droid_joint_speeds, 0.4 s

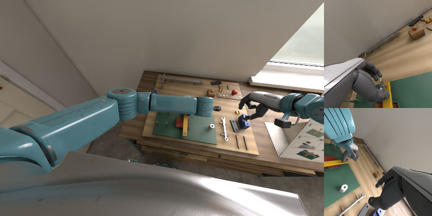R joints 16 65 -10 134 57 -73 25, 411 -290 199, 0 0 -100, 94 35 0, 19, tips 15 23 124, 15 71 126, 7 43 74. L joints 65 -7 -89 77 23 -100 108, 464 -66 66, 0 0 -100, -90 -44 0, 39, tips 18 -19 125, 24 -72 125, 6 -72 125. Torso joints 326. Base. Camera 130 11 588, 53 9 -85, 17 -99 0

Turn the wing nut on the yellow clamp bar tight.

[0.00, 0.00, 0.00, 0.00, 0.00, 0.00, 0.00, 0.80, 0.000, 0.000, 0.000, 0.000, 0.000, 0.000, 0.000, 0.000, 0.000, 0.02, 0.13, 0.03, 0.06, 0.00, 0.05, -0.06, 0.61, -0.006, -0.006, -0.002, 0.000, 0.000, 0.000, 0.000, 0.000, 0.000, 0.000, 0.000, 0.000, 0.000]
